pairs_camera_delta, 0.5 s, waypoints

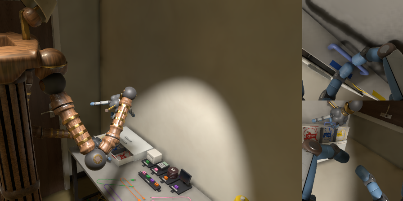R -257 68 1722, -47 38 80, 7 -88 46, 25, tips 0 -22 163, 144 0 160, 0 22 163, -146 0 157. L -405 423 2159, 47 58 66, -65 74 -20, 3, tips 0 12 163, 143 0 160, 0 -11 162, -146 0 158. Base. Camera 1277, 6 -92 -38

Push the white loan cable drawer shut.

R: position x=+1 y=+0 z=+1 rotation rx=-0.1 ry=+0.0 rz=+0.0 grip=-1 thumb thumb_x=+0 thumb_y=+0 thumb_z=+0 index index_x=+3 index_y=+0 index_z=-3 middle middle_x=+0 middle_y=+0 middle_z=+0 ring ring_x=+0 ring_y=+0 ring_z=+0 | L: position x=+66 y=-15 z=+47 rotation rx=-0.2 ry=+0.0 rz=+0.2 grip=+1 thumb thumb_x=+0 thumb_y=-1 thumb_z=-1 index index_x=+4 index_y=+0 index_z=-4 middle middle_x=+0 middle_y=-2 middle_z=+2 ring ring_x=+0 ring_y=+0 ring_z=+0 | base forward=+0 left=+0 turn_left=+0.0
